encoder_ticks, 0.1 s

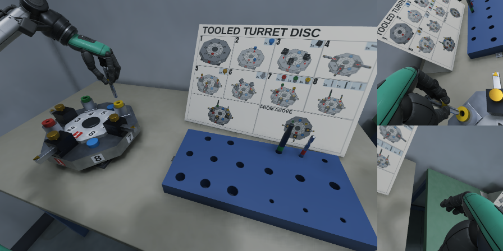R joints 108 87 -49 118 84 -112 48, 373 -401 306, 0 1 -100, 90 -43 0, 96, tips 15 -12 123, 21 106 124, 4 106 125, -13 107 122, -28 104 102. L joints 102 67 -72 63 116 -91 -58, 542 426 181, 2 -3 -100, -49 87 -4, 3, tips 16 -36 124, 24 -52 125, 6 -57 125, -10 -42 57, -22 -41 52. Torso joints 222. Base. Head 17 32. Camera 152 26 388, 72 25 -64, 29 -96 -4
3277,3042,1491,3396,3000,774,2597,96,15,-12,123,21,106,124,4,106,125,-13,107,122,-28,104,102,3214,2806,1231,2770,3372,1014,1384,3,16,-36,124,24,-52,125,6,-57,125,-10,-42,57,-22,-41,52,222,0,0,2048,2243,2410

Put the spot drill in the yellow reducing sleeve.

3277,3043,1491,3396,3000,774,2597,96,15,-12,123,21,106,124,4,106,125,-13,107,122,-28,104,102,3215,2807,1231,2775,3368,1016,1386,0,16,-42,122,24,-51,125,6,-51,123,-11,-43,57,-21,-41,53,222,0,0,2048,2243,2410
